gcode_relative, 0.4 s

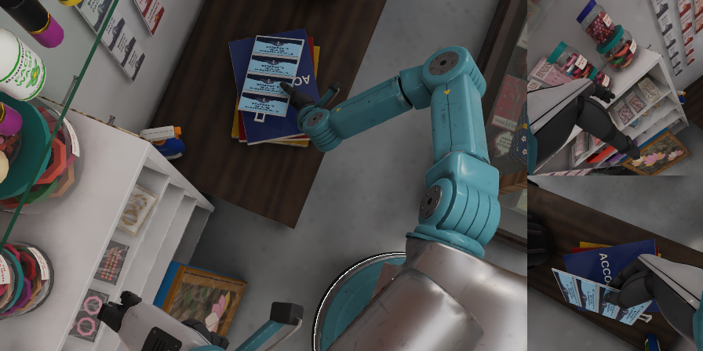R 527 -456 163, 84 -42 -35, -40 -3 -92, 1, tips 16 37 125, 23 52 126, 4 54 124. L 496 36 851, -1 0 -100, -100 0 1, 96, tips 15 12 123, 21 -106 124, 4 -106 125. Camera 431 -71 1525, 5 -12 -99, -92 -38 0

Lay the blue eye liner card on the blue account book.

T1 G91 G1 X0.7 Y0.2 Z0.5 A-0.2 B-0.5 C0.0 S0.0
T2 G91 G1 X-1.3 Y0.6 Z0.4 A-0.2 B-0.5 C0.0 S96.0
